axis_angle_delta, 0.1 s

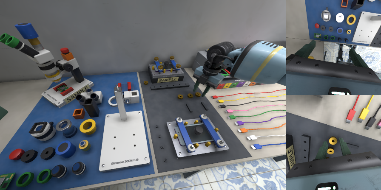R 623 -311 25, 0 1 -100, -81 -59 0, 38. L 335 300 264, 1 1 -100, 0 -100 -1, 110. Base. Camera 224 -2 410, 71 -2 -71, -3 -100 0

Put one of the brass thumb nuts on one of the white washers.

right position: 0.0 0.0 -1.4; rotation: -0.74 -0.61 0.26 0.1
left position: 0.0 0.0 0.0
